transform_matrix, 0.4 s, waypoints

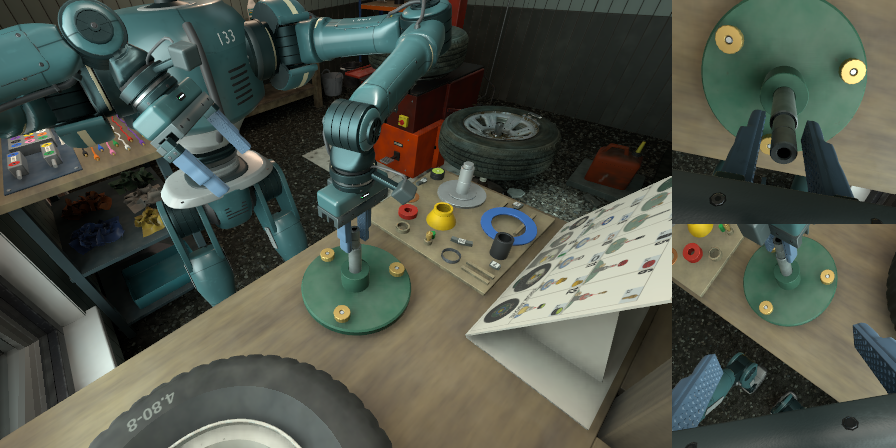R 327 -50 291, 33 43 -84, 78 -63 -1, 110. L 452 87 141, 0 0 -100, 10 -99 0, 32. Base. Camera 767 -158 526, -63 41 -66, 59 80 -6
right matrix: 0.536 0.776 0.333 0.327 0.649 -0.631 0.425 -0.050 0.540 -0.012 -0.842 0.291; gripper: 0.110
left matrix: 0.995 0.100 -0.003 0.452 0.100 -0.995 0.000 0.087 -0.003 0.000 -1.000 0.141; gripper: 0.032
base: 0.000 0.000 0.000

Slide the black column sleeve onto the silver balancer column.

right matrix: 0.533 0.776 0.338 0.327 0.646 -0.631 0.429 -0.050 0.546 -0.010 -0.838 0.291
left matrix: 0.995 0.098 -0.002 0.452 0.098 -0.995 0.001 0.087 -0.002 -0.001 -1.000 0.171; gripper: 0.052
